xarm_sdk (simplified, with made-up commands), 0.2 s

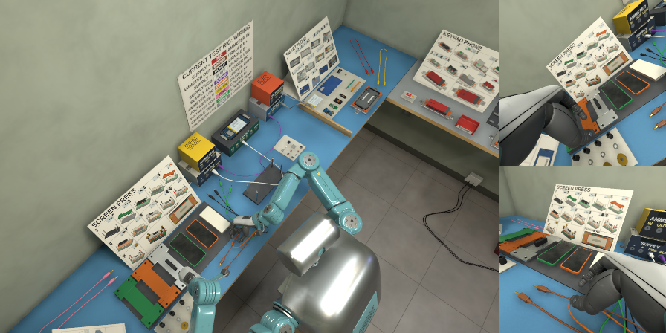R 497 50 68, -5 55 -83, 100 6 -2, 11, tips 15 28 124, 15 65 125, 6 44 75. L 470 308 222, 0 -4 -100, -100 -6 0, 11, tips 15 -28 124, 15 -66 125, 6 -44 74. Base. Camera 120 415 1474, 34 -41 -85, -78 -62 -1
right.set_servo_cartesian([497.0, 50.4, 67.6, -178.6, -33.8, 92.9])
right.set_gripper_position(97)
right.move_thumb(15.1, 28.4, 124.1)
right.move_index(15.3, 64.9, 125.3)
right.move_middle(6.2, 43.8, 74.7)
left.set_servo_cartesian([470.0, 307.7, 222.4, 180.0, -2.4, -86.4])
left.set_gripper_position(101)
left.move_thumb(14.5, -28.4, 124.2)
left.move_index(15.2, -65.8, 124.9)
left.move_middle(6.1, -43.7, 74.2)
base.move(0.0, 0.0, 0.0)

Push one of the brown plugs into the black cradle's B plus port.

right.set_servo_cartesian([498.6, 88.3, 56.6, -179.8, -38.6, 94.7])
right.set_gripper_position(101)
right.move_thumb(14.8, 27.7, 124.2)
right.move_index(14.4, 65.1, 125.6)
right.move_middle(6.2, 43.7, 74.6)
left.set_servo_cartesian([469.8, 309.4, 223.7, 179.9, -2.1, -86.3])
left.set_gripper_position(99)
left.move_thumb(14.5, -27.6, 123.9)
left.move_index(15.0, -65.5, 124.9)
left.move_middle(5.7, -43.0, 73.9)
